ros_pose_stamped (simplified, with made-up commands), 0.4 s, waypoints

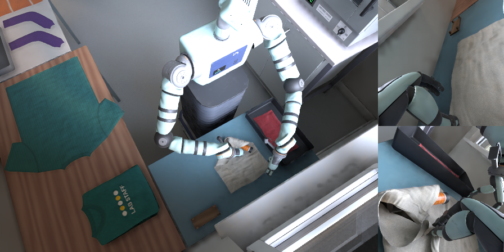R 422 -109 24, 0 0 -100, 45 89 0, 0, tips 13 33 105, 18 40 105, 3 39 106. L 567 -6 52, 0 0 -100, -69 72 1, 52, tips 13 -7 104, 18 -72 106, 3 -72 105. Base. Camera 542 -439 1258, -30 14 -94, 50 86 -3
right_pose: {position: {x: 0.4219, y: -0.1095, z: 0.0236}, orientation: {x: -0.230, y: -0.973, z: 0.000, w: 0.002}}
right_gripper: {position: 0.0000}
right_thumb: {thumb_x: 0.0129, thumb_y: 0.0326, thumb_z: 0.1053}
right_index: {index_x: 0.0179, index_y: 0.0403, index_z: 0.1049}
right_middle: {middle_x: 0.0031, middle_y: 0.0391, middle_z: 0.1060}
left_pose: {position: {x: 0.5669, y: -0.0060, z: 0.0516}, orientation: {x: 0.371, y: -0.928, z: -0.002, w: 0.001}}
left_gripper: {position: 0.0519}
left_thumb: {thumb_x: 0.0127, thumb_y: -0.0071, thumb_z: 0.1044}
left_index: {index_x: 0.0181, index_y: -0.0716, index_z: 0.1056}
left_middle: {middle_x: 0.0035, middle_y: -0.0716, middle_z: 0.1051}
base: {forward: 0.0000, left: 0.0000, turn_left: 0.000}

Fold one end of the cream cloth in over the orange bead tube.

right_pose: {position: {x: 0.4222, y: -0.1092, z: 0.0195}, orientation: {x: -0.231, y: -0.973, z: -0.001, w: 0.001}}
right_thumb: {thumb_x: 0.0187, thumb_y: 0.0731, thumb_z: 0.0799}
right_index: {index_x: 0.0142, index_y: 0.0148, index_z: 0.0892}
right_middle: {middle_x: 0.0052, middle_y: 0.0247, middle_z: 0.0965}
left_pose: {position: {x: 0.5672, y: -0.0063, z: 0.0516}, orientation: {x: 0.371, y: -0.928, z: -0.003, w: 0.001}}
left_thumb: {thumb_x: 0.0127, thumb_y: -0.0069, thumb_z: 0.1046}
left_index: {index_x: 0.0178, index_y: -0.0720, index_z: 0.1055}
left_middle: {middle_x: 0.0031, middle_y: -0.0718, middle_z: 0.1050}
base: {forward: -0.0001, left: 0.0000, turn_left: 0.000}
